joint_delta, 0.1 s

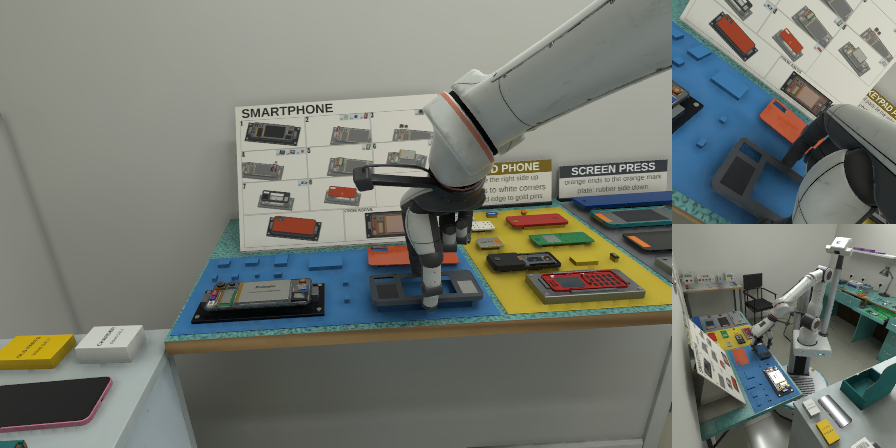R joints 45 -15 131 -28 35 20, 379 -340 34, -1 0 -100, 50 -87 -1, 46, tips 21 20 177, 21 112 177, 9 61 94, -13 58 84, -30 58 76. Torso joints 421. Camera 199 216 378, 47 -79 -39, -87 -48 -6

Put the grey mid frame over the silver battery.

R500496492503514488485t501511499i501490499m500501496r499501497l500501497
